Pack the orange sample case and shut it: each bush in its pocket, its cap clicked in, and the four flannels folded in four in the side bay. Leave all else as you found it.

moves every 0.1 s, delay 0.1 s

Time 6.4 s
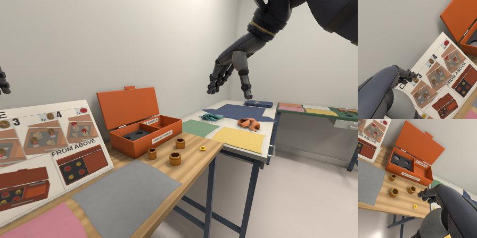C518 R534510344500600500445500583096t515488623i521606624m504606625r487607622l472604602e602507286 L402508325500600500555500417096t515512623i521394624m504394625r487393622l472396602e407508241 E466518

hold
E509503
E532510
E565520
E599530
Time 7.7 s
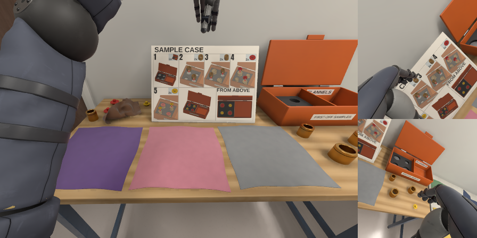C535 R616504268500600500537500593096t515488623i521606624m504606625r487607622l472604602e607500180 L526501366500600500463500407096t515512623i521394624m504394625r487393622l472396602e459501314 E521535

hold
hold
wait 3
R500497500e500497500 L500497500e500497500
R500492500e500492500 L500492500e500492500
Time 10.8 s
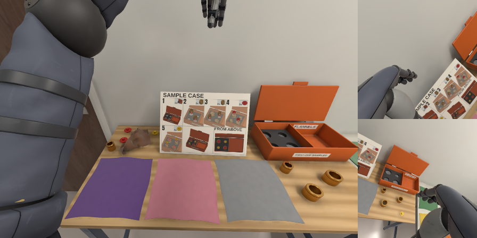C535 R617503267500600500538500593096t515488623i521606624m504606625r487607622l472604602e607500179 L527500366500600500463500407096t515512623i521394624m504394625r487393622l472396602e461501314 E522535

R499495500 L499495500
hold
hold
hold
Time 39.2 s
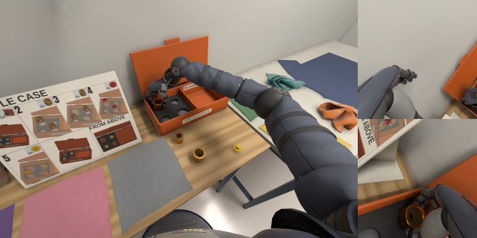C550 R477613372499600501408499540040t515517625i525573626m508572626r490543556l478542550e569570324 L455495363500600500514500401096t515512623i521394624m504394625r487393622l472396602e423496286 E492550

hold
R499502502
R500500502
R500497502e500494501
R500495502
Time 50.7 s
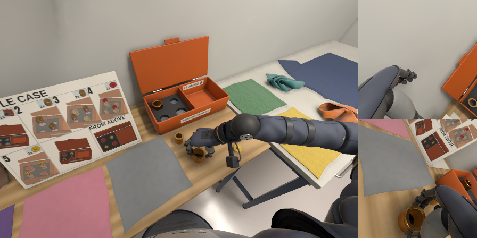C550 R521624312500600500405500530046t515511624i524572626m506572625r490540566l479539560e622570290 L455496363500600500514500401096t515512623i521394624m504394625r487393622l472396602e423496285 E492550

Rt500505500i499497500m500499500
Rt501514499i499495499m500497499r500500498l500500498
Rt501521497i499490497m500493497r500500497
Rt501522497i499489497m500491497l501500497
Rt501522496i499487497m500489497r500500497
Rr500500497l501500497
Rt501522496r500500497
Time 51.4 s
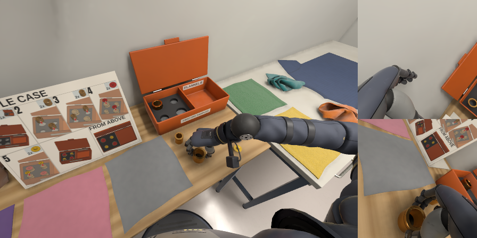C550 R521624312500600499405500530042t515514624i524571625m506571625r490540563l479539557e622570290 L455496363500600500514500401096t515512623i521394624m504394625r487393622l472396602e423496285 E492550

Rr500500497l500500498
R500496499t501516498i498491498m500493498r500500497l500500498
R500489499500499500500l500500498
R500479500t501517497r500501498l500501498
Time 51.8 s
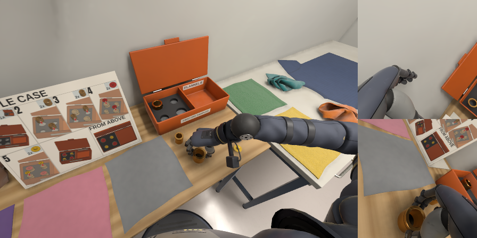C550 R521623311500600499405500530043t515513624i524571625m506571625r490540559l479540554e622570290 L455496363500600500514500401096t515512623i521394624m504394625r487393622l472396602e423496285 E492550

R500471500501498499500t501520497i498490498m499491497l500501498
R499465500501497500500t501522497i498489498m499490497r499501499
R499463500t502523496i498488497r499501499l500501499
R499464502500498500500i499488497l500501499
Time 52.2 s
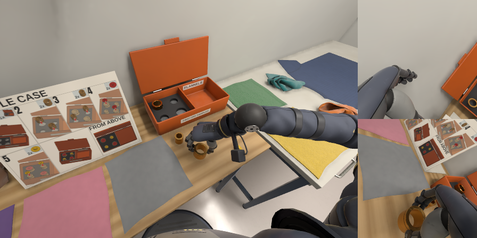C550 R521611312500600500404500527042t515514624i524571626m506571625r490541557l479541552e623565292 L455496363500600500514500401096t515512623i521394624m504394625r487393622l472396602e423496285 E492550

R498466504r500501499
R495470513
R491477525500499500500
R488486536500500500500t501522496r500502499e482495521
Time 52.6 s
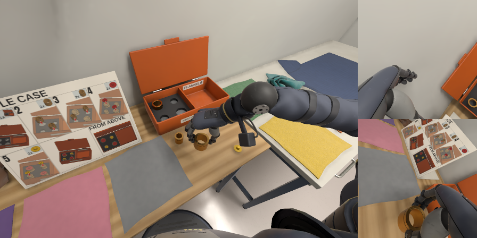C550 R519598316500600501403500525042t515514624i524571626m506571625r490542556l478542551e619561297 L455496363500600500514500401096t515512623i521394624m504394625r487393622l472396602e423496285 E492550

R487493542e481498521
R486498544500502500500e479500521
R486499544
R486499543500502500500
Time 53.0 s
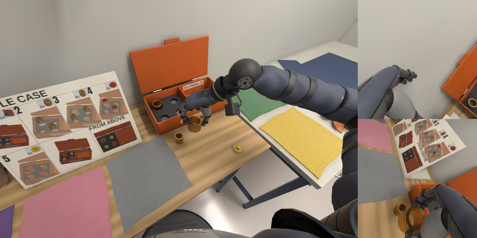C550 R514596333500600500404500526042t515514624i524571626m506571625r490543556l478542551e611561306 L455496363500600500514500401096t515512623i521394624m504394625r487393622l472396602e423496285 E492550

R486498543501502500500
R486498543501502500500
R487499542
R488500537501502500500
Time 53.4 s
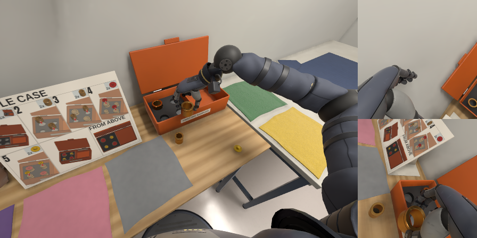C550 R508596352500600499404500529042t515514624i524571626m506571625r490543556l478542551e600562313 L455496363500600500514500401096t515512623i521394624m504394625r487393622l472396602e423495285 E492550

R490502530
R493505521e487499507
R496510513
R498513506
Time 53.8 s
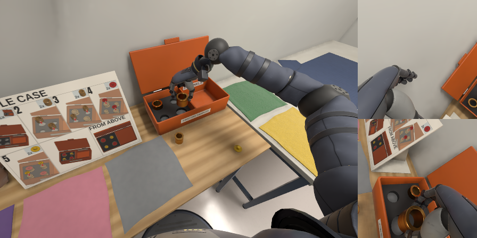C550 R504598363500600500405500530042t515514624i524571626m506571625r490543556l478542551e594562317 L455496363500600500514500401096t515512623i521394624m504394625r487393622l472396602e423496285 E492550

R500516501
R500516500
R500516500
R500516500
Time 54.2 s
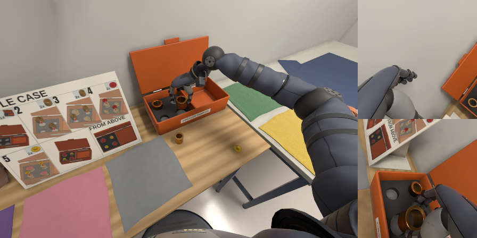C550 R504605365500600500405500530042t515514624i524571626m506571625r490543556l478542551e593566316 L455496363500600500514500401096t515512623i521394624m504394625r487393622l472396602e422496285 E492550

R500515499
R500511499
hold
hold
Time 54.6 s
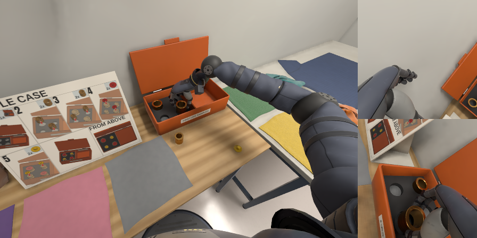C550 R504611365500600500405500530042t515514624i524571626m506571625r490543556l478542551e593568316 L455496363500600500514500401096t515512623i521394624m504394625r487393622l472396602e423496285 E492550

R500498499
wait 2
R501500499
R501501499
R501502499
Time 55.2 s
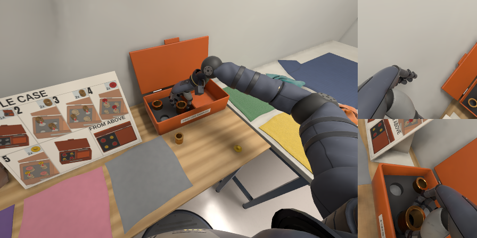C550 R504611365500600500405500530042t515514624i524571626m506571625r490543556l478542551e593569316 L455496363500600500514500401096t515512623i521394624m504394625r487393622l472396602e423496285 E492550

R500502499
R500502500
R500501500
R500501499
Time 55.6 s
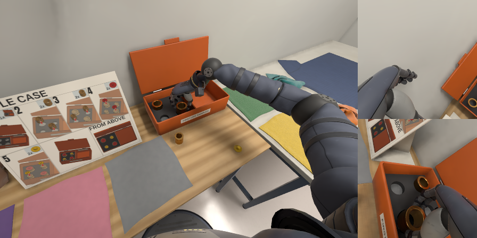C550 R504613365500600500405500530042t515514624i524571626m506571625r490543556l478542551e593569315 L455496363500600500514500401096t515512623i521394624m504394625r487393622l472396602e423496285 E492550

R500501499
R500501500
R500501500
hold
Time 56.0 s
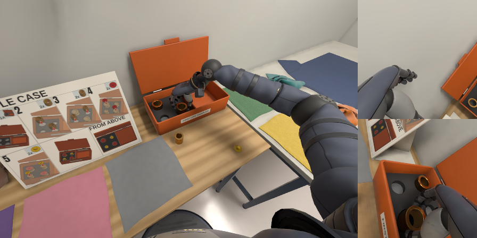C550 R504614365500600500405500530042t515514624i524571626m506571625r490543556l478542551e593570315 L455496363500600500514500401096t515512623i521394624m504394625r487393622l472396602e423496285 E492550

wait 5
R500498499
hold
hold
hold
R500500500
R499501500
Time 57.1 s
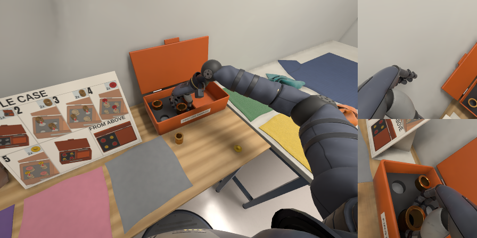C550 R504614364500600500405500530042t515514624i524571626m506571625r490543556l478542551e594570315 L455496363500600500514500401096t515512623i521394624m504394625r487393622l472396602e423496285 E492550

R499502499
R500502499
R500502500
R500501500
